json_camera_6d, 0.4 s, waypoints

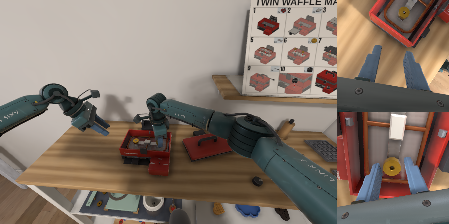R -42 136 588, 0 81 58, -26 -56 78, 36. L -262 73 529, 47 62 64, 32 55 -77, 36. Base. Head 4 36. Camera 523, 0 -81 -58
{"right": {"position": [-0.042, 0.136, 0.588], "rotation": [-0.966, 0.149, -0.210, -0.258, -0.564, 0.784], "gripper": 0.036}, "left": {"position": [-0.262, 0.073, 0.529], "rotation": [0.824, -0.563, -0.058, 0.322, 0.550, -0.770], "gripper": 0.036}, "base": [0.000, 0.000, 0.000], "head": [0.073, 0.621]}

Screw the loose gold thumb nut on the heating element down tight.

{"right": {"position": [-0.042, 0.136, 0.588], "rotation": [-0.502, 0.506, -0.701, -0.865, -0.292, 0.408], "gripper": 0.036}, "left": {"position": [-0.262, 0.073, 0.529], "rotation": [0.824, -0.563, -0.058, 0.322, 0.551, -0.770], "gripper": 0.036}, "base": [0.000, 0.000, 0.000], "head": [0.073, 0.624]}
